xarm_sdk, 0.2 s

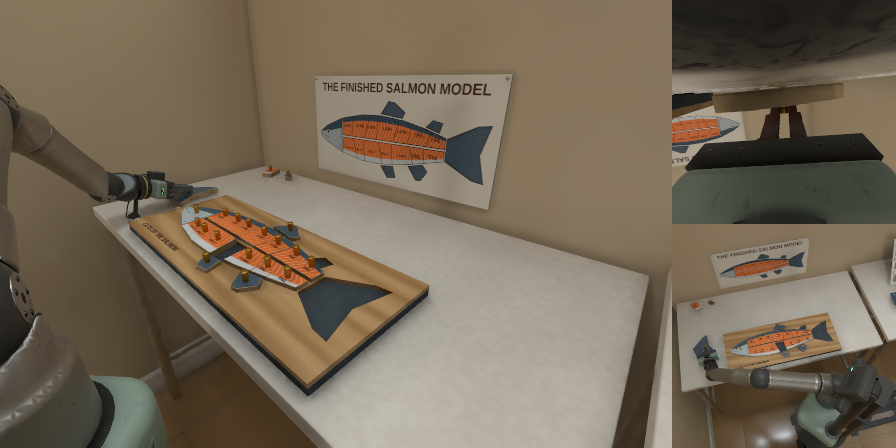R 790 193 858, 83 -47 -29, 49 87 0, 12. Base. Camera -146 -339 1172, 91 7 -42, 7 -100 -2
arm.set_servo_cartesian([789.9, 193.4, 858.1, -179.8, 73.1, 150.7])
arm.set_gripper_position(93)
base.move(0.0, 0.0, 0.0)

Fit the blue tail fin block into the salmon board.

arm.set_servo_cartesian([793.9, 188.6, 876.4, -180.1, 73.1, 150.4])
arm.set_gripper_position(1)
base.move(-0.1, -0.1, 0.0)
